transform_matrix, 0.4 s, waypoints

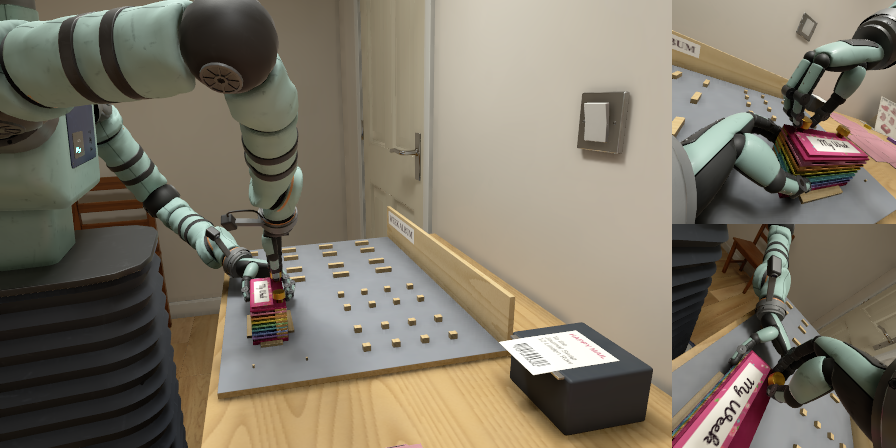R 380 -85 93, 0 -1 -100, 16 99 -1, 13, tips 13 25 104, 20 52 105, 6 51 105. L 363 -72 46, -11 -93 -34, -99 11 1, 58, tips 13 -4 104, 18 -74 105, 3 -74 105. Base. Camera 271 -861 392, 27 92 -27, 96 -29 -4
right matrix: -0.987 0.160 0.003 0.380 0.160 0.987 -0.006 -0.085 -0.004 -0.005 -1.000 0.093; gripper: 0.013; thumb: 0.013 0.025 0.104; index: 0.020 0.052 0.105; middle: 0.006 0.051 0.105
left matrix: -0.033 -0.994 -0.108 0.363 -0.339 0.113 -0.934 -0.072 0.940 0.005 -0.340 0.046; gripper: 0.058; thumb: 0.013 -0.004 0.104; index: 0.018 -0.074 0.105; middle: 0.003 -0.074 0.105
base: 0.000 0.000 0.000

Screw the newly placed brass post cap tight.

right matrix: -0.822 0.569 0.000 0.379 0.569 0.822 -0.003 -0.084 -0.001 -0.002 -1.000 0.093; gripper: 0.000; thumb: 0.016 0.042 0.099; index: 0.019 0.044 0.102; middle: 0.005 0.043 0.102
left matrix: -0.033 -0.994 -0.108 0.363 -0.341 0.113 -0.933 -0.073 0.940 0.006 -0.342 0.045; gripper: 0.057; thumb: 0.013 -0.005 0.104
